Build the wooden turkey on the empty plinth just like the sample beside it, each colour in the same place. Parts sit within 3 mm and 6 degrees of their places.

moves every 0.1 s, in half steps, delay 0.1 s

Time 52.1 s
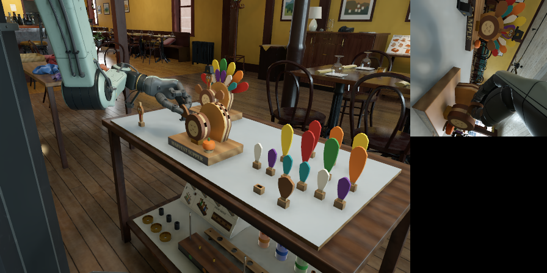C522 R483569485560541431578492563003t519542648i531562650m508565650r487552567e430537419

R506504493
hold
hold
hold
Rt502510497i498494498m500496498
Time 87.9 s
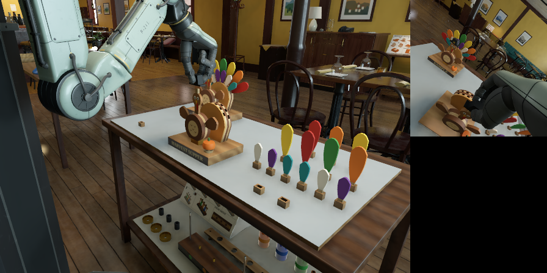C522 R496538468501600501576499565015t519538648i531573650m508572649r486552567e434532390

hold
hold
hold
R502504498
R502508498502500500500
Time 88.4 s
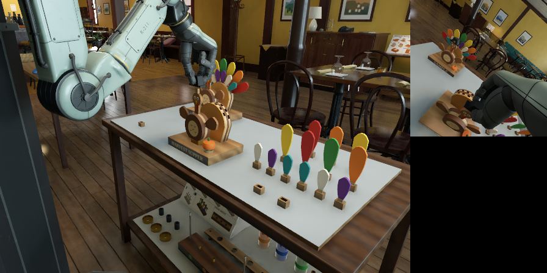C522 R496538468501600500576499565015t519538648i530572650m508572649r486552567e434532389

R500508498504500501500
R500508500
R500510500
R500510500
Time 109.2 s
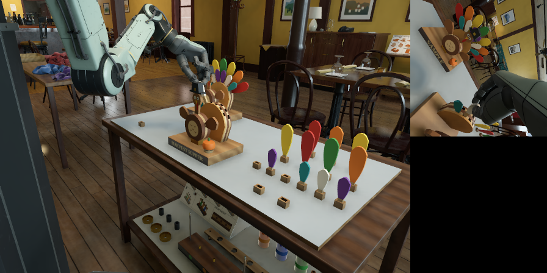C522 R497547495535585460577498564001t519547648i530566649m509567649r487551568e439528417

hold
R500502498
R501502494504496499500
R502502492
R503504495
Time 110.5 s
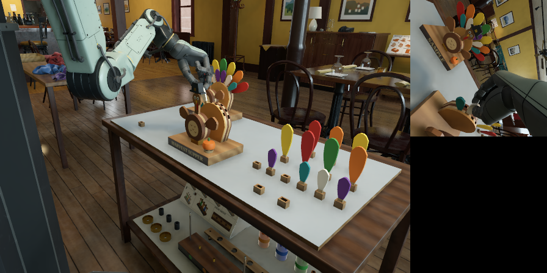C522 R499550492536585463576497565001t519547648i530566649m509567649r487551568e438529412

R503508495
R503508495
R503506497
hold
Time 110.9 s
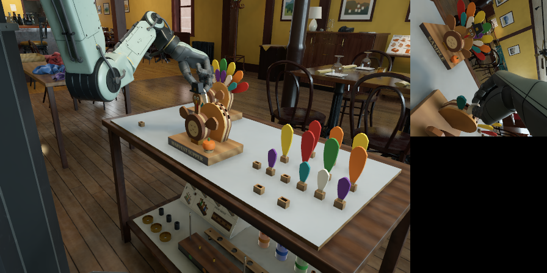C522 R499552491536585463576497565001t519547648i530566649m509567649r487551568e438529411

hold
Rt501508498i500496499m499496499
R500504498t500499500i500499500m500499500
Ri500501500m500501500
hold
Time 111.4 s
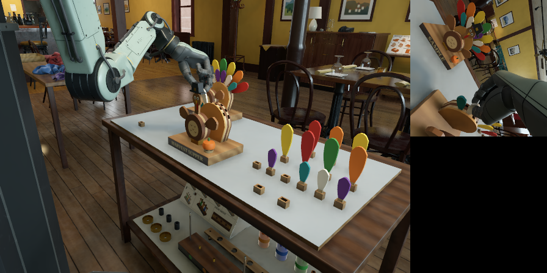C522 R499552491536585463576497565002t519546648i531567650m509567649r487551568e438529411

Rt500500499i500501500m500501500
Ri500501500m500501500
Rt500495500i500505500m500506500r500500501
R500498500t501490501i500509500m500509500r500498506
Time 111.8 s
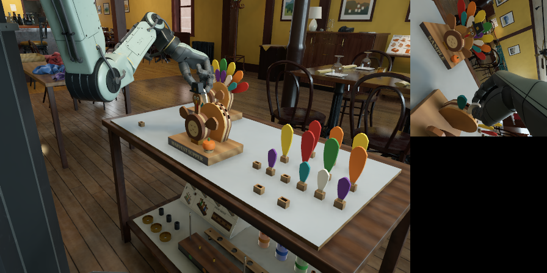C522 R500552491536585463576497565005t519544648i530568650m509568649r487551568e438529411

R497492503t501492501r500499506
R494482509r500499507
R489464514r500499506
R489452514502500502500t500499500m499501500r500499505
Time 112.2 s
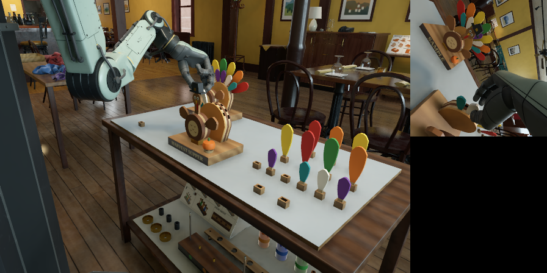C522 R499551492536585463576497565023t520536648i530577650m509577649r487549574e438529412

R503458497505500505500
R523470470507500508500
R546486442510500510500
R562500424512500511500
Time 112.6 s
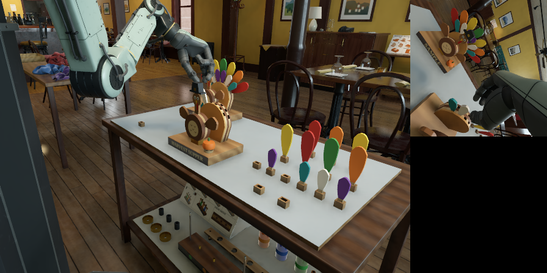C522 R500542491533588466575497566024t520535648i530577650m508578649r487548579e439528414

R567508419514500511500
R565514420513500513500
R562524422512500513500
R562534424510502510500
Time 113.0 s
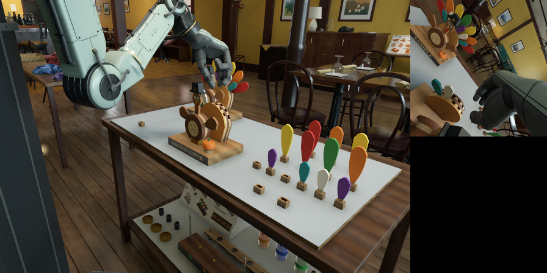C522 R513543474524594475576498565024t520535648i530577650m508578649r487548579e441531401

R559540427510502508500
R557544429512500509500
R557546429512500511500
R559546427510500510500
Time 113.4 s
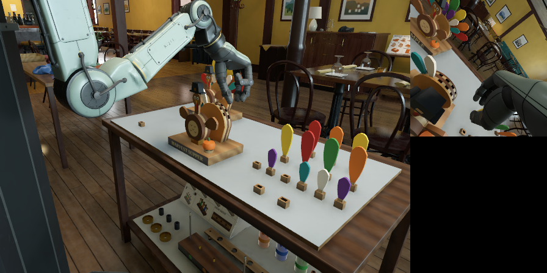C522 R526552458516597484576499565024t520535648i530577650m508578649r487548579e439532393

R560546425510500510500
R560546425512502511500
R559546427512502509500
R556548431510500508500
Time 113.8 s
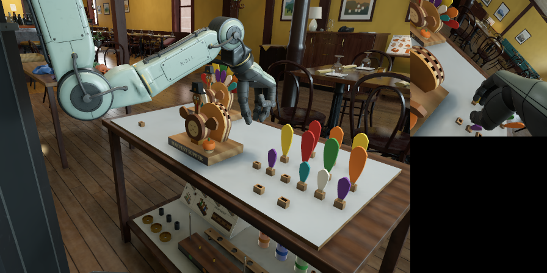C522 R539563442506600493576500565024t520535648i530577650m508578649r487548579e441532390

R546548442507500508500
R533548460505500505500
R519550478
R506548491500502500500
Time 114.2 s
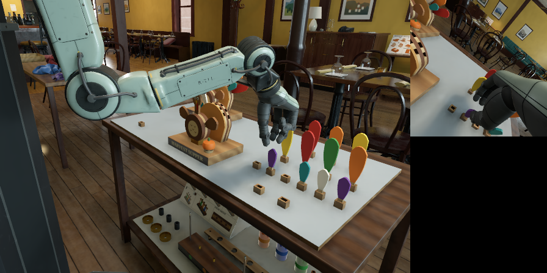C522 R550574429500600500576500565024t520535648i530577650m508578649r487548579e447531389

R498538500
R498524502
R500512500
hold
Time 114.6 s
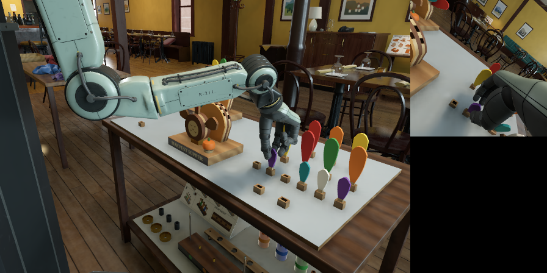C522 R550582428499600500576501565024t520535648i530577650m508578649r487548579e446531389

hold
hold
Rt500503500i500497500m500497500
Rt500504500i500496500m500496500
Rt500504500i500496500m500496500
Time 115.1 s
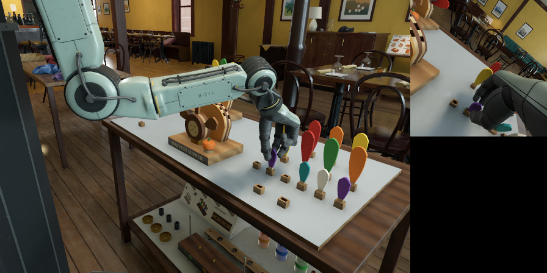C522 R550583428500600500576500565021t520536648i530576650m508576649r487548579e446531389

Rt500504500i500496500m500496500
Rt500503500i500496500m500496500
Rt500503500i500496500m500496500
Rt500504500i500495500m500496500
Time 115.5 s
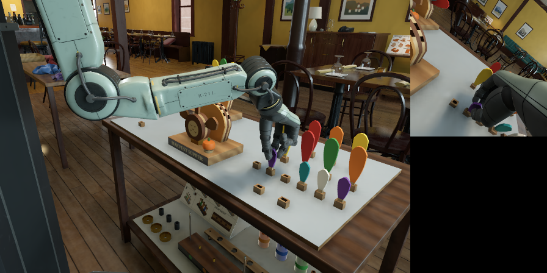C522 R550583428500600500576500565011t520541648i530570650m508571650r487548579e446531389

Ri500495500m500496500
Rt499504500i500495500m500496500
Rt499499500i500495500m500496500
Rt500503499i500498499m500499499
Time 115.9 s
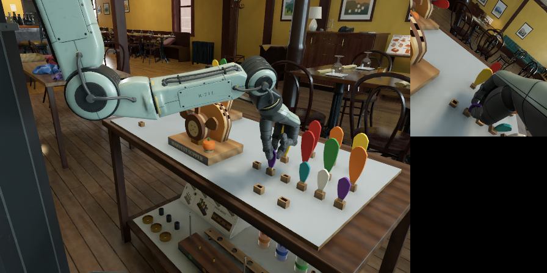C522 R550583428500600500576500565004t520543649i531566650m508567650r487548579e446531389

Rt501511497i499496498m500497498r500500498
Rt502519494i498494497m500495497r500500496
Rt502519493i498492496m500493496
R500494500i498490496m499491496r500500497
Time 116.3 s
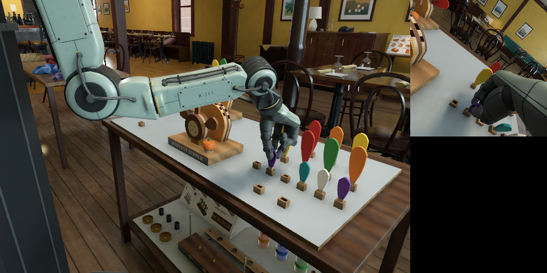C522 R550583428500600500576500565001t520546648i531565650m508567649r487548576e446531389

R500484500r500500497
R495472503t502517494r500500497
R489458512r500501497
R475446527498498500500r500501497
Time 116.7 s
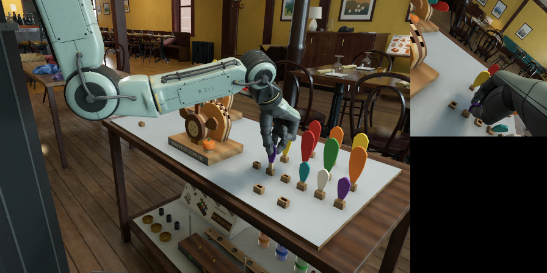C522 R550578429500600500577500564001t520546648i531565650m508566649r487548573e446531389

R459444544497500497500
R449444556497500495500r500501497
R443446563497500497500
R443446565495500497500
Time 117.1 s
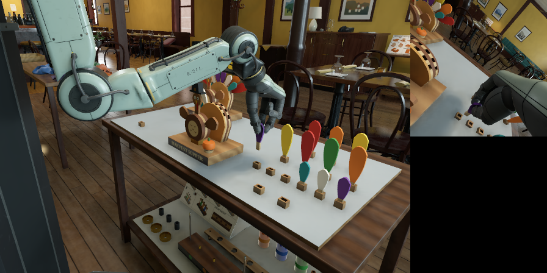C522 R540565439503600497576499565001t520546648i531565650m508566649r487550569e442532390

R443448565495500497500r500502499
R445448564497500497500
R443448565497500497500
R443448565497500497500
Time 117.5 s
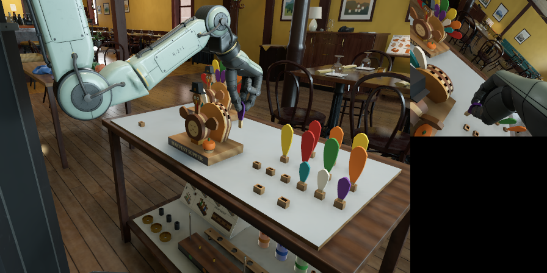C522 R528553453506600493577500564001t520546648i531565650m508566649r487552568e439532391

R443448565497500497500
R443452565497500497500
R440454569497500495500
R442464569495500497500
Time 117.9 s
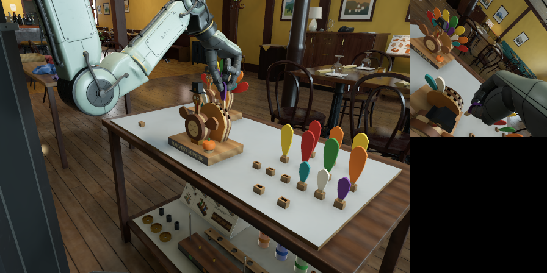C522 R515542468510599490577499564001t520546648i531565650m508566649r487552568e440532396

R448480570495500497500
R462498561
R484512546498498500500
R499518524
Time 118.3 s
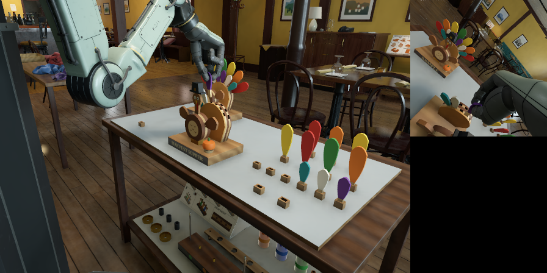C522 R504539482513598487577499564001t520546648i531565650m508566649r487552568e442530404

R504516509
R502512500
hold
hold
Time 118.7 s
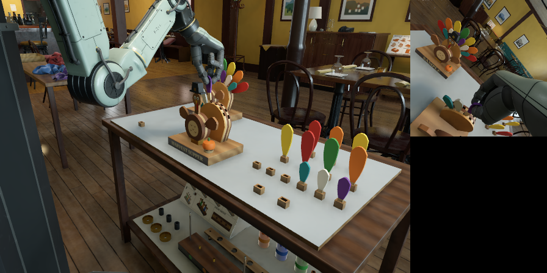C522 R505542484513598487577499564001t520546648i531565650m508566649r487552568e442530405

hold
R502502500500502498500
R502504500503504497500
R502506500503504497500
R502508498
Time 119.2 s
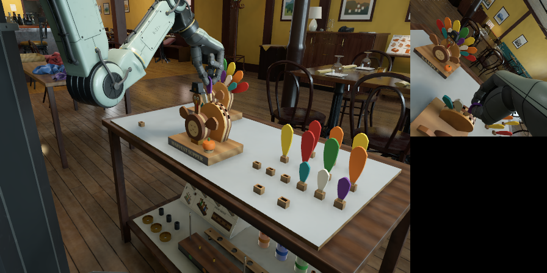C522 R505543484514598487578497563001t520546648i531565650m508566649r487552568e441530404

R502510498500502498500
R502510498
R500508498
R500508498
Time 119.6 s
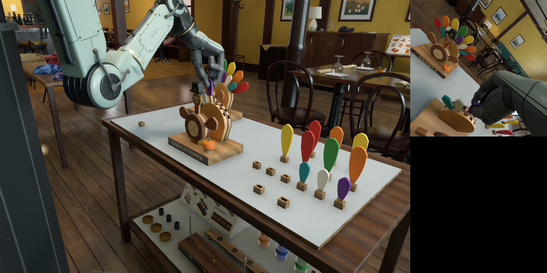C522 R506545484515598488578496562001t520546648i531565650m508566649r487552568e441531403

R500510498
R500510498
R502508498
R502508498
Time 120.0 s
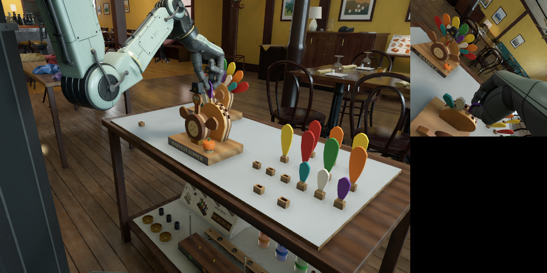C522 R506547484515598488579496562001t520546648i531565650m508566649r487552568e440531402

R500510498
R500510498
R500508498
R500508500
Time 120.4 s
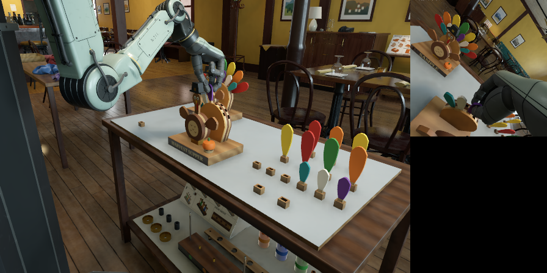C522 R506549483515598488579496562001t520546648i531565650m508566649r487552568e440531401

R500506500
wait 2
Rt501509497i499495498m500496498
R500500500t499500500i500499500m500499500
Rt500499500i500501500m500501500
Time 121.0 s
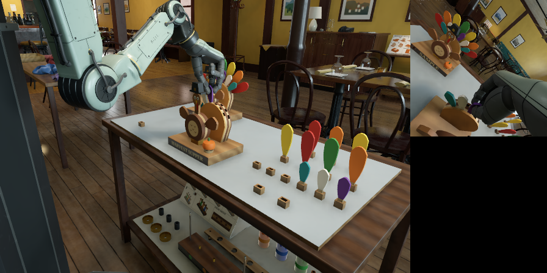C522 R506550483515598488579496562002t520545648i531565650m508566649r487552568e439531400

hold
Rt500500499i500501500m500501500
Rt500499500i500501500m500501500
Rt500495500i500506500m500506500r500500501
R500498500t500491500i500510500m500509500r500498505
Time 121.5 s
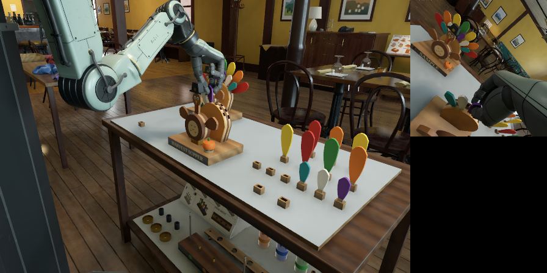C522 R506550483515598488579496562006t519543648i531567650m508568649r487552568e439531400

R500490500i500509500m500508500r500499506
R500480502t500496500r500499506
R503466497m500502500r500499506
R509458488r500498505
